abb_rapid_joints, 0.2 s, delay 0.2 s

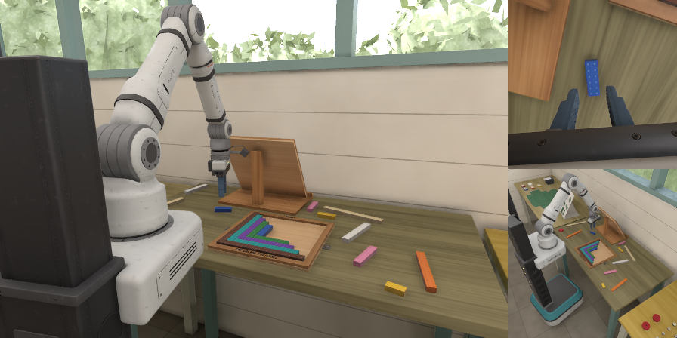R joints 3 39 110 0 30 78, 561 -29 76, 0 0 -100, -99 -16 0, 34. Torso joints 565. Base. Camera -539 -412 440, 94 23 -24, 23 -97 -2
MoveAbsJ [3.3,39.4,110.3,-0.3,30.5,77.9], vmax, fine, tool0;
g_MoveTo 34.5;
Set_torso [565.2];
Set_base [0.0,0.0,0.0];

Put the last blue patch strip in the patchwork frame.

MoveAbsJ [3.4,41.0,110.3,-0.2,28.9,77.7], vmax, fine, tool0;
Set_base [0.1,0.0,0.0];
